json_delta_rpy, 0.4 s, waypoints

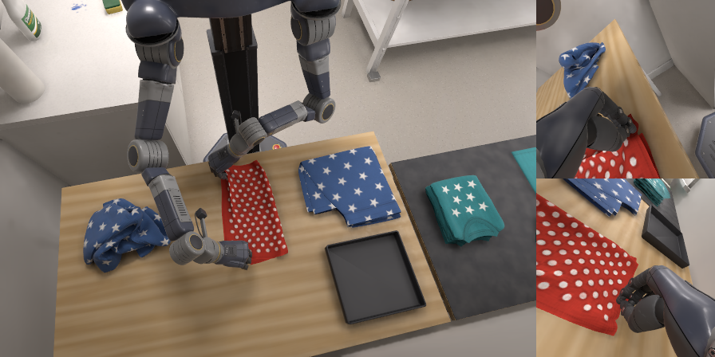R 586 -128 843, 0 0 -100, 14 99 0, 0, tips 16 50 118, 23 57 125, 4 54 124, -13 57 122, -29 61 110. L 277 -124 841, -1 0 -100, -8 100 0, 0, tips 13 -48 121, 21 -44 124, 4 -53 127, -13 -47 121, -28 -49 110. Base. Camera 781 -87 1852, -39 10 -92, 22 97 1

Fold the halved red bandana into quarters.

{"right": {"position": {"x": -2.8, "y": -0.4, "z": 0.1}, "grip": 0.42, "thumb": {"thumb_x": -1.9, "thumb_y": -31.8, "thumb_z": 5.3}, "index": {"index_x": -1.4, "index_y": 17.8, "index_z": 1.5}, "middle": {"middle_x": -0.5, "middle_y": 19.3, "middle_z": 2.1}, "ring": {"ring_x": 0.0, "ring_y": 17.8, "ring_z": 0.1}, "little": {"little_x": 1.3, "little_y": 14.8, "little_z": -0.6}}, "left": {"position": {"x": 0.0, "y": 0.0, "z": -0.2}, "thumb": {"thumb_x": 7.4, "thumb_y": -29.4, "thumb_z": -18.8}, "index": {"index_x": -3.3, "index_y": 18.4, "index_z": -10.4}, "middle": {"middle_x": 0.6, "middle_y": 16.2, "middle_z": -8.9}, "ring": {"ring_x": 0.0, "ring_y": 0.2, "ring_z": -0.1}, "little": {"little_x": 0.1, "little_y": 0.0, "little_z": 0.0}}, "base": {"forward": 0.0, "left": 0.1, "turn_left": 0.0}}
